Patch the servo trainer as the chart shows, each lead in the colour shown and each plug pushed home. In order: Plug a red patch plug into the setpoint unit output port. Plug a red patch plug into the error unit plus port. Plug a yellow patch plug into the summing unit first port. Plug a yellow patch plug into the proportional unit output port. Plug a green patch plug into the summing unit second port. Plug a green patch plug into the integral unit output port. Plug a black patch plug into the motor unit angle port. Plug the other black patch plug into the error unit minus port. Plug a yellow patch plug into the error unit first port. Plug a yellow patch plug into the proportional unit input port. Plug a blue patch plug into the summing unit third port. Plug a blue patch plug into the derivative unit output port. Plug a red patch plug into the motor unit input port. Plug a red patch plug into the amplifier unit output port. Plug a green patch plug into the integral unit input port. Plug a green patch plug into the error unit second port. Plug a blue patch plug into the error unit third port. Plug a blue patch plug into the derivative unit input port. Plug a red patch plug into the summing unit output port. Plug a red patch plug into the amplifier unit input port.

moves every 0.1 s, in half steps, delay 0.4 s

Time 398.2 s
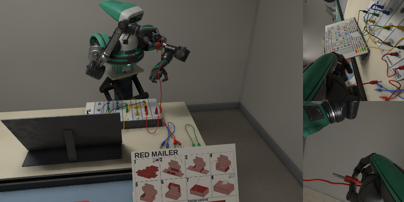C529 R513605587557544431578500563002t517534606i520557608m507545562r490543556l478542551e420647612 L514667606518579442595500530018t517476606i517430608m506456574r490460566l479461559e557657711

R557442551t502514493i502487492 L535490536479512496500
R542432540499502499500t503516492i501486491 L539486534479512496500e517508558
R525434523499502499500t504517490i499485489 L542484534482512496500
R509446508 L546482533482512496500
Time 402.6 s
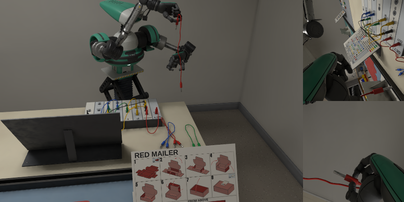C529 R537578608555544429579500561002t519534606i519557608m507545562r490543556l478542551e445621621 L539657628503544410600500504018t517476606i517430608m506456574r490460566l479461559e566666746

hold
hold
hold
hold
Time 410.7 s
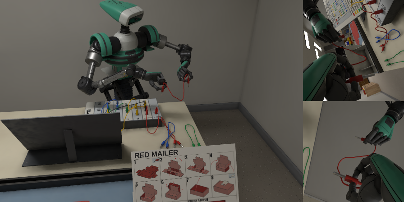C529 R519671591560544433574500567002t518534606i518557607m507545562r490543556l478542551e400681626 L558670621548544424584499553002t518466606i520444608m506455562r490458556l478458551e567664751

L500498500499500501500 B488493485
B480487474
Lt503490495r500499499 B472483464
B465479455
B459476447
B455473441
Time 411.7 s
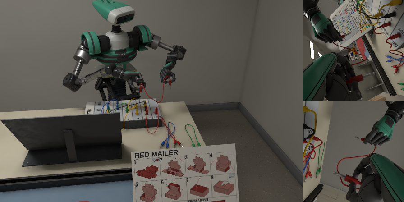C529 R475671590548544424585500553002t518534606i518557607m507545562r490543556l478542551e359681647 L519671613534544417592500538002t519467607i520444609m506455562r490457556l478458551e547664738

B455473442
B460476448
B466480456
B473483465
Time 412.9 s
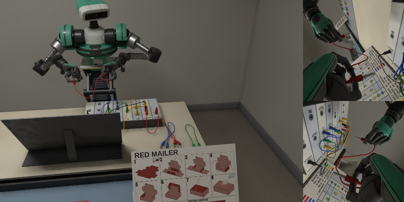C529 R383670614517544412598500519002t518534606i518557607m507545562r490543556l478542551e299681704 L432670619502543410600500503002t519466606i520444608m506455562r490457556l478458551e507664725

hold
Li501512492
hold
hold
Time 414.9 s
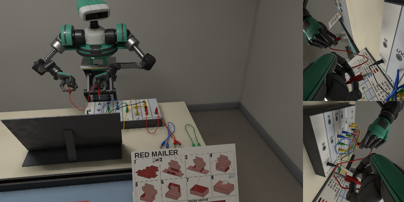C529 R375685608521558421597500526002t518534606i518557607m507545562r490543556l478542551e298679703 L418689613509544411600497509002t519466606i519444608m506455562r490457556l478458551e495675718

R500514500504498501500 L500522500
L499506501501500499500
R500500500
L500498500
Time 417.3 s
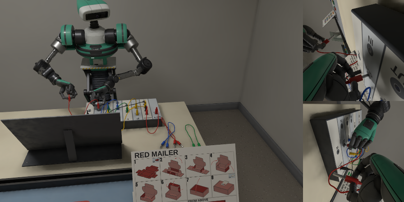C529 R374696607522566428596500530002t517534606i518557607m507545562r490543556l478542551e301681702 L416711613512548413599498512002t518466606i518444608m506455562r490457556l478458551e488684720

L501528501
L500530500
L500526500
L501522501
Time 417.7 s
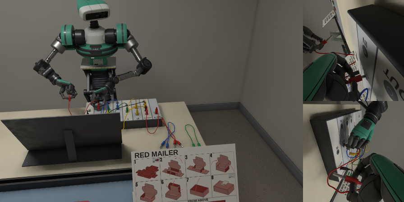C529 R374696607522566428596500530002t517534606i518557607m507545562r490543556l478542551e301681702 L416713613512547413599499512002t516466606i518444609m506455562r490457556l478458551e487685721

L501522501
hold
L501522501
hold
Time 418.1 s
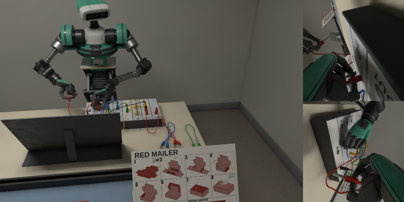C529 R374696607522566428596500530002t517534606i518557607m507545562r490543556l478542551e301681702 L416715613511547413599498512002t516466606i518444609m506455562r490457556l478458551e487686721

L500512500
L500506500
L500504500
hold
hold
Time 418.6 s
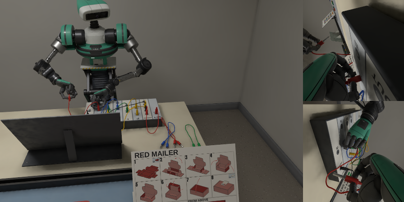C529 R374696608522566428596500530002t517534606i518557607m507545562r490543556l478542551e301681702 L416715613511547413599499512001t515466606i518443609m506455562r490457556l478458551e487686721

Lt503486493i503514491
Lt501495498i501505498
R500500500t501505498i501495498 Lt500501500i500499500
Lt500502500
Lt500502500i500498499
Lt500503500i500498500
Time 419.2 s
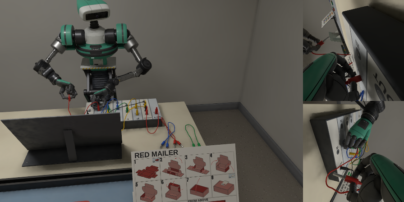C529 R374696607522566428596500530002t517534606i518557607m507545562r490543556l478542551e301681702 L416715613512548413599498512002t515466606i518443609m506455562r490457556l478458551e487686721

Lt500506501i499493499m500501502r500501501l500501501
Lt501509500i499490499m500501506r500501502l500500503
Lt501505500i499493499m500502507r500500505l500501504
Lt502500500m500501507r500501504l501503504
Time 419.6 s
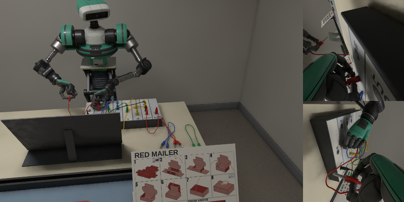C529 R374696607522566428596500530002t517534606i519557608m507545562r490543556l478542551e301681702 L416716613512548413599498512005t515468606i518441609m506455562r490457556l478458551e487686721

Lt501498500m500500506r500501507l501502505
Lr500501505
L500498503r500501504
L500496508r500500502l500500501
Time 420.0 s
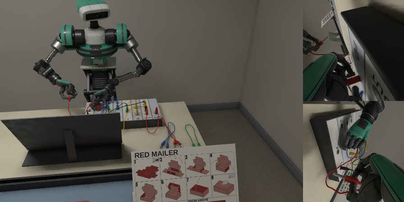C529 R374696607522566428596500530002t517534606i519557608m507545562r490543556l478542551e301681702 L416716613512548413599498512016t516476607i517432608m506457569r490458559l478459554e487686721

L499492516i500501500m500500501r500500501
L497486527
L497482535l501500501
L497480541
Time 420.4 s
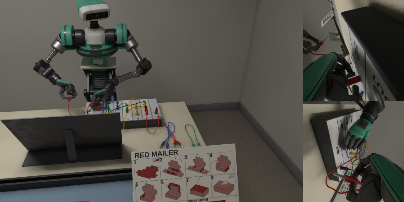C529 R374696607522566428596500530002t517534606i519557608m507545562r490543556l478542551e301681702 L416716613512548413599498512015t517474607i517432608m506457574r490460565l478461559e487686721

L494480547
L494478553
L495476555
L493474557
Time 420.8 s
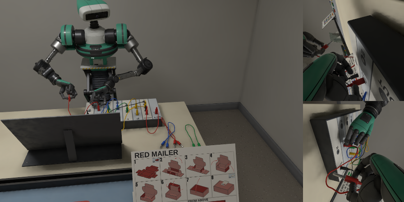C529 R374696607522566428596500530002t517534606i519557608m507545562r490543556l478542551e301681702 L415713619512548413599498512014t517474607i517433608m506457574r490460566l479461560e489687724

L492474558
L493472557
L496468551501502499500
L505454530506504500500
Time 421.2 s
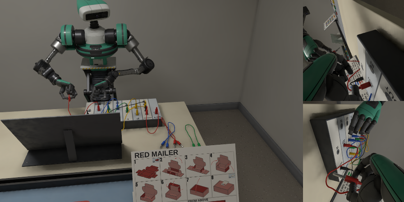C529 R374696607522566428596500530002t517534606i519557608m507545562r490543556l478542551e301681702 L414708630512548413599498512014t517474607i517433608m506457574r490460566l479461560e492688731

R503498500 L514442505510508501500
R513496501497502500500 L530444476514510502500
R527492503493504499500 L545456458516512501500
R545490504490504496500 L558474445514512502500
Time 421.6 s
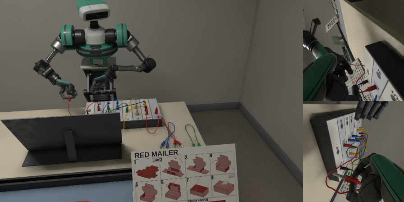C529 R374696607522566428596500530002t517534606i519557608m507545562r490543556l478542551e301681702 L413701642511549413599497511014t517474607i517433608m506457574r490460566l479461560e495688736

R558486505487506496500 L563488442511510503500e518460484
R562488507484508496500 L563500442511508503500
R564494508483508495500 L562510443509506503500
R562508507479508494500t501505497i501494497 L562516443507506501500
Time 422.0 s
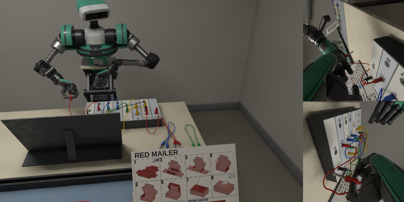C529 R378695608521563426596500528002t517534606i519557608m507545562r490543556l478542551e301681702 L420692636504557418600497503014t517474607i517433608m506457574r490460566l479461560e502677731

R560520507476510494500 L559520446507506501500
R550534506474512492500 L547518456506504503500
R537546505474512492500t501506497i501493496 L533514468504502501500
R521546504480510495500t501507497i502492496 L518506484
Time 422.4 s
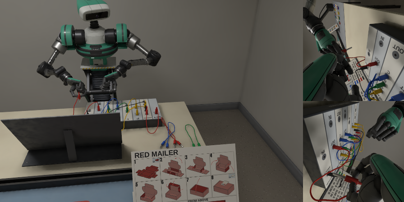C529 R391693608519553418597500523002t517534606i519557608m507545562r490543556l478542551e306685702 L433693624499563422600499498014t517474607i517433608m506457574r490460566l479461560e505671728

R510536504486506498500t501509496i502491495
R503518503491502497500t501507497i502492496
Rt500504498i500495497
hold
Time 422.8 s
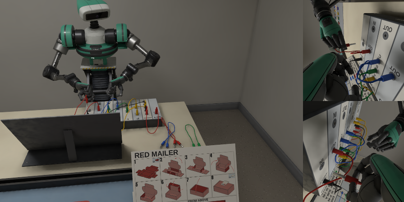C529 R401702609514536408599498514002t518534606i519557608m507545562r490543556l478542551e314695709 L443696616496566425600500495014t517474607i517433608m506457574r490460566l479461560e502670724

hold
R500500500t501504498
hold
R500504500
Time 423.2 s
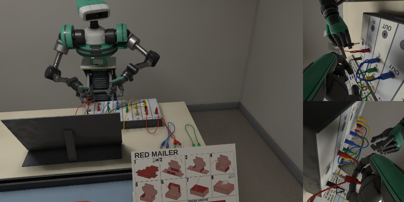C529 R401704610514532406599497514002t517534606i519557608m507545562r490543556l478542551e315696711 L443696616496566425600500495014t517474607i517433608m506457574r490460566l479461560e503670724

R503512500501502499500
R503516500503502497500
R501512501
R500512500
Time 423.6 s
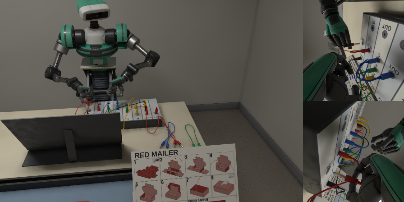C529 R401704609514532406599497514002t518534606i518557608m507545562r490543556l478542551e315696711 L443696616496566425600500495014t517474607i517433608m506457574r490460566l479461560e503670724

R500512500
R500510500
hold
hold
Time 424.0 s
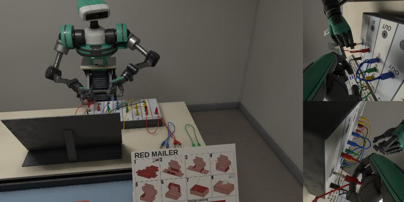C529 R402707609513533407599496513002t518534606i518557608m507545562r490543556l478542551e316697712 L443696616496566425600500495014t517474607i517433608m506457574r490460566l479461560e503670724

hold
R500502500513500501500t500507497i501492496
R500506500526500502500
R500508500523500502500t501508496i502491495
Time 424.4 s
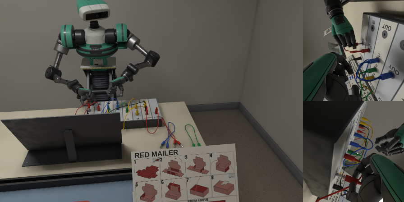C529 R402709609513533407599496513002t518534606i518557608m507545562r490543556l478542551e316697712 L443696616496566425600500495014t517474607i517433608m506457574r490460566l479461560e503670724

R500510500514500502500t501507497i502492496
R500514500
R500518500t502509496i502490495
R497522500t502511495i502489493
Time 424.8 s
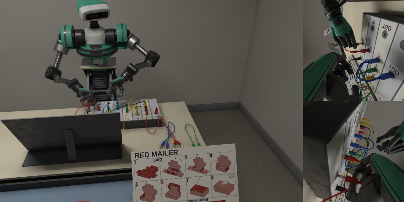C529 R402710609513544411599496512002t517534606i518557608m507545562r490543556l478542551e316696709 L443696616496566425600500495014t517474607i517433608m506457574r490460566l479461560e503670724

R497520500t502513494i501487492
R497524500t503514493i499485490
R497526500t504516492i497483489e504506507
R499528499t506516491i500483488
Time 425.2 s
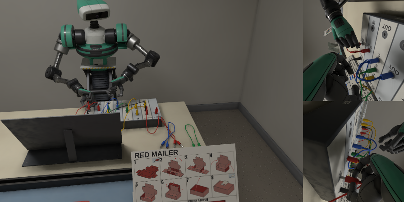C529 R402712609513547413599496512002t517534606i521557608m507545562r490543556l478542551e317695709 L443696616496566425600500495014t517474607i517433608m506457574r490460566l479461560e503670724

R499526499
R499528499
R499524499
R499520499 L500500497
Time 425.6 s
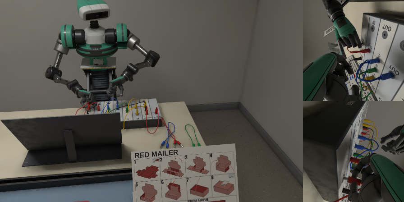C529 R402714610513547412599495512001t515535606i520557608m507545562r490543556l478542551e317696710 L442696616496566425600500495014t517474607i517433608m506457574r490460566l479461560e503670724

R499518499
R499516499
hold
R499508499
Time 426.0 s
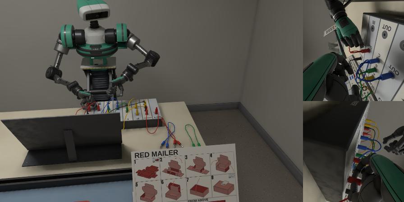C529 R402717610513547413599495512001t515535605i520557608m507545562r490543556l478542551e317696710 L442696616496566425600500495014t517474607i517433608m506457574r490460566l479461560e502670724

R500500500t507516492i503483489
hold
R500500500
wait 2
Rt505513494i503488492
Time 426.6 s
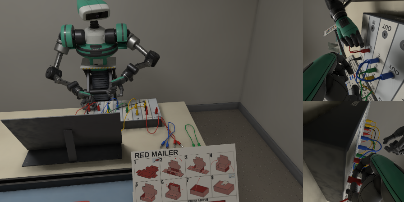C529 R402717610513547413599496512001t515535606i519557608m507545562r490543556l478542551e317696710 L443696616496566425600500495014t517474607i517433608m506457574r490460566l479461560e502670724

Rt502504498i501495498
Rt500499500i500501500
Rt500498500
Rt500498501i500502500
Rt500497501i499502500
Rt500494501i499507500m500499502r500499501l500499501
Rt501493501i499507500m500499506r500499502l501497503
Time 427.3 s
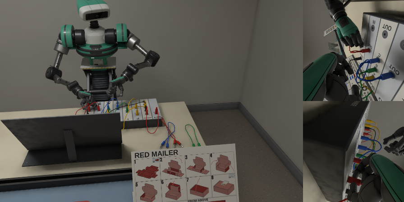C529 R402717610512547413599496512003t515534606i518558608m507545562r490543556l478542551e317696710 L442696616496566425600500495014t517474607i517433608m506457574r490460566l479461560e502670724

Rt501497500m500500507r500498506l500499504
Rt502501499m500500506r500499504l501498504
Rt501502499m500500505r500499506l501499505
Rm500499504r500499505
Rm500500502r500499503l500500503
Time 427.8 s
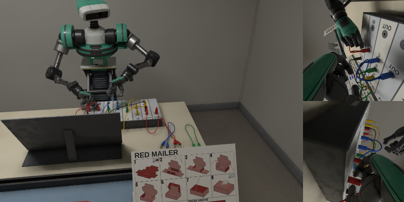C529 R402717610512547413599496512013t516526607i517565608m507544566r490542557l478540553e317696710 L443696616496566425600500495014t517474607i517433608m506457574r490460566l479461560e502670724

R499494499m500500503r500500502
R497488497500500503500l500500501
R496480499502498504500m499500502
R494476500502498504500
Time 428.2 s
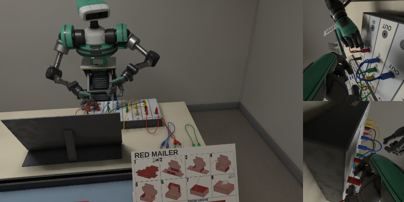C529 R402717610513547413599496512012t517528606i517567608m507544572r490541564l479539558e317696710 L443696616496566425600500495014t517474607i517433608m506457574r490460566l479461560e502670724

R496478499502500504500
R499482499i500499500
hold
Rm501500500
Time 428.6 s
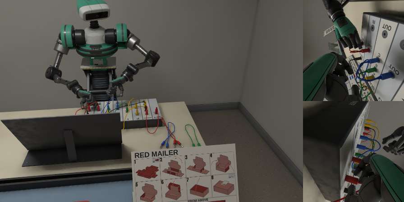C529 R401714609512548413599498513012t517528606i517567608m506544574r490541566l479539559e317696709 L443696616496566425600500495014t517474607i517433608m506457574r490460566l479461560e502670724

hold
hold
Rt501505500i501495500
hold
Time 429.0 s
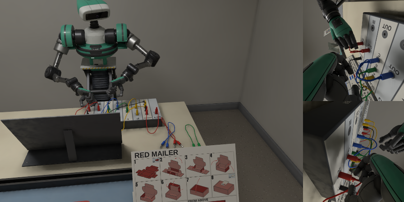C529 R401711609511548413599499513012t517528606i517566608m506543575r490541566l479539559e316695708 L443696616496566425600500495014t517474607i517433608m506457574r490460566l479461560e502670724

Rt500504500i500495500
Ri501495500
Rt500501500i501495500
Rt500502500i501495500
Rt500503500i500500499
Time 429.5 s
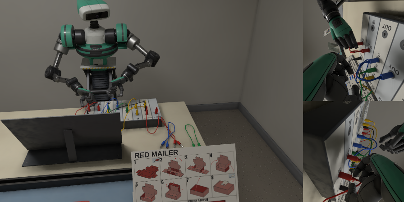C529 R401711609511548413599499513005t518532606i518562608m507543575r490541566l479539559e316695708 L443696616496566425600500495014t517474607i517433608m506457574r490460566l479461560e502670724

R497500500t500503500
Rt500503500
Rt500503500
Rt500503500
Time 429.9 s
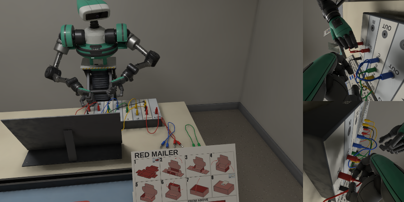C529 R401711609511548413599499513001t518535606i519558609m507543575r490541566l479539559e316695708 L443696616496566425600500495014t517474607i517433608m506457574r490460566l479461560e502670724

hold
Rt500503500
Rt500500499i500497499m499500499
Rt501504497i501494497m500500497r500500498l500501498
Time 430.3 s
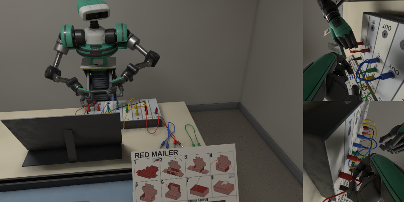C529 R401711609511548413599499513000t518538607i519559608m507544575r490541566l479539559e316695708 L443696616496566425600500495014t517474607i517433608m506457574r490460566l479461560e502670724

Rt501505496i501493496r500500497l501500497
Ri501494497m500500497l501500497
Rm500500497r500500497l501501498
Rm500500497r500500497l500500498
Rm500500497l500500498
Rm500500497r500500497l500500498
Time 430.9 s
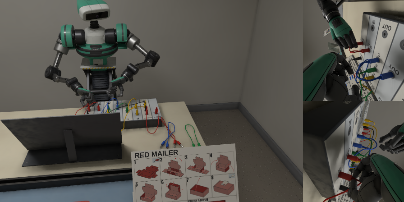C529 R401711609511548413599499513000t518540605i519557607m507544572r490541564l479539558e316695708 L443696616496566425600500495014t517474607i517433608m506457574r490460566l479461560e502670724

Rm500500497l500501498
R499502501m500500497r499501497l500501498
R499506501
R499510501m500501498r500501498l500501498
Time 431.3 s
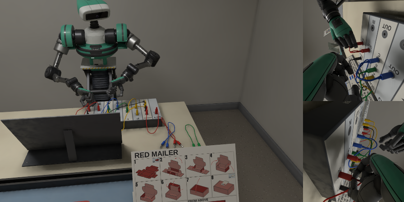C529 R401711609511548413599499513000t518540605i519557607m507544568r491540560l479540555e316695708 L443696616496566425600500495014t517474607i517433608m506457574r490460566l479461560e502670724

R499514501t501505497i501493497m500501498
R499518501t501507496i501492496r500501499l500501499
R499522501t502508496i502491496r499501499
Rt502509495i502490495r499501499
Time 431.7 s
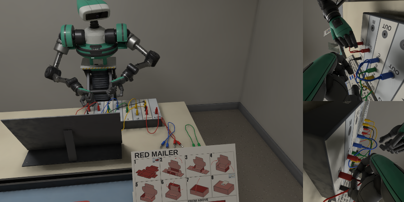C529 R401711609511548413599499512000t517540605i519557607m507544565r490541557l479541552e316695708 L443696616496566425600500495014t517474607i517433608m506457574r490460566l479461560e502670724

Rt502511494i502488494
R499518501
R499512501
R497510503t501512493
hold
